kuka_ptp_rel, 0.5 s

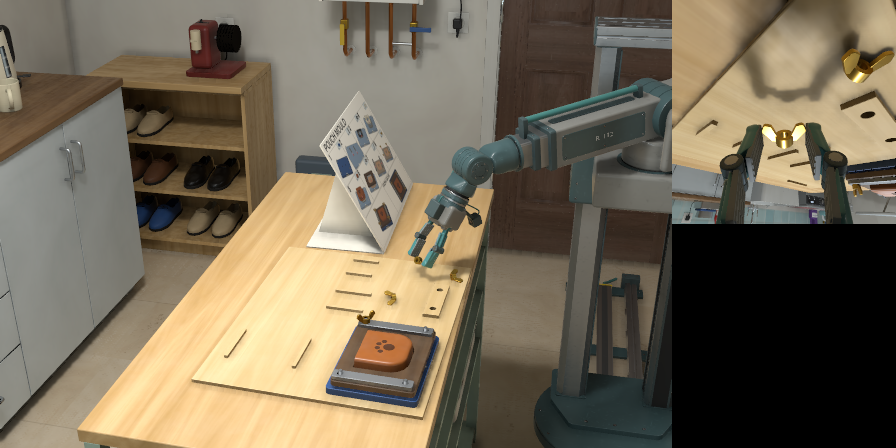R joints 55 82 15 11 2 -51 -12, 396 -490 57, 31 -41 -86, 70 71 -8, 40. Torso joints 676. Base. Camera 2163 -218 996, -87 -23 -43, -25 97 -2

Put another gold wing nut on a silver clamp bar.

PTP_REL {A1 -14.59, A2 -2.95, A3 14.7, A4 14.8, A5 -34.55, A6 1.40, A7 -1.78}
GRIP(0.8)
